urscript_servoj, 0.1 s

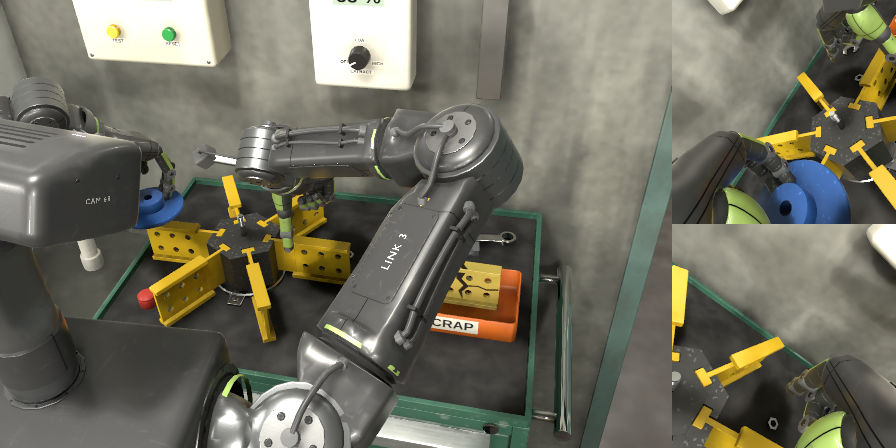R joints 122 27 -118 108 73 -69 92, 522 -96 1087, 4 -3 -100, 99 -14 4, 65, tips 15 -9 124, 15 99 126, 6 43 75, -10 40 66, -21 39 59. L joints 105 50 -87 110 87 -68 30, 487 133 1137, 0 0 -100, -83 56 0, 39, tips 14 -20 124, 24 -73 125, 7 -74 125, -10 -43 56, -22 -42 51. Torso joints 457. Base. Camera -324 -349 1762, 77 18 -62, 18 -98 -6
servoj([2.1341, 0.4712, -2.0543, 1.8792, 1.2687, -1.2116, 1.6021]) # right
rq_move(82) # right
set_thumb([0.015, -0.009, 0.124]) # right
set_index([0.015, 0.099, 0.126]) # right
set_middle([0.006, 0.043, 0.075]) # right
set_ring([-0.010, 0.040, 0.066]) # right
set_little([-0.021, 0.039, 0.059]) # right
servoj([1.8405, 0.8647, -1.5152, 1.9198, 1.5114, -1.1815, 0.5291]) # left
rq_move(152) # left
set_thumb([0.014, -0.020, 0.124]) # left
set_index([0.024, -0.073, 0.125]) # left
set_middle([0.007, -0.074, 0.125]) # left
set_ring([-0.010, -0.043, 0.056]) # left
set_little([-0.022, -0.042, 0.051]) # left
set_torso([0.457])
set_base([0.000, 0.000, 0.0000])

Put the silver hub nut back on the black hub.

servoj([2.1198, 0.5297, -2.0507, 1.8693, 1.2608, -1.1314, 1.4624]) # right
rq_move(128) # right
set_thumb([0.015, 0.005, 0.123]) # right
set_index([0.015, 0.090, 0.125]) # right
set_little([-0.022, 0.039, 0.058]) # right
rq_move(191) # left
set_thumb([0.016, -0.039, 0.121]) # left
set_index([0.023, -0.064, 0.123]) # left
set_middle([0.007, -0.065, 0.122]) # left
set_little([-0.021, -0.041, 0.051]) # left
set_base([0.000, 0.000, -0.0001])
